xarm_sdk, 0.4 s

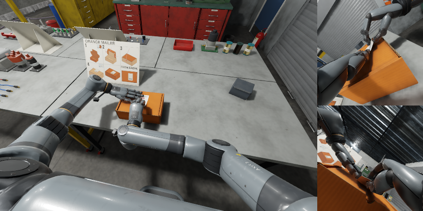R 531 210 111, 82 6 -58, 58 2 82, 0, tips 17 43 122, 24 56 124, 6 57 122, -13 54 120. L 585 304 49, 9 -25 -97, -21 94 -26, 30, tips 58 -103 74, 34 -144 94, 6 -155 99, -22 -145 97. Base. Camera 122 15 654, 61 12 -78, 19 -98 0
right.set_servo_cartesian([530.5, 210.2, 110.8, 125.1, -0.9, 93.3])
right.set_gripper_position(0)
right.move_thumb(17.0, 43.2, 122.1)
right.move_index(24.3, 56.3, 123.7)
right.move_middle(5.6, 56.7, 122.3)
right.move_ring(-13.2, 53.5, 120.4)
left.set_servo_cartesian([584.5, 304.5, 49.0, -164.9, 1.9, -166.9])
left.set_gripper_position(267)
left.move_thumb(57.8, -103.1, 73.8)
left.move_index(33.6, -144.5, 93.9)
left.move_middle(5.6, -155.0, 99.1)
left.move_ring(-21.9, -144.8, 96.7)
base.move(0.0, 0.0, 0.0)

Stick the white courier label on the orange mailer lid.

right.set_servo_cartesian([531.6, 210.0, 113.1, 125.2, -0.9, 93.3])
right.move_thumb(16.9, 42.1, 122.2)
right.move_index(24.4, 57.3, 123.8)
right.move_middle(5.6, 57.7, 122.3)
left.set_servo_cartesian([583.2, 304.6, 41.7, -168.0, 1.1, -167.2])
left.set_gripper_position(135)
left.move_index(33.6, -141.2, 98.1)
left.move_middle(5.6, -149.8, 102.3)
left.move_ring(-21.9, -144.6, 94.9)
base.move(0.1, 0.0, 0.0)
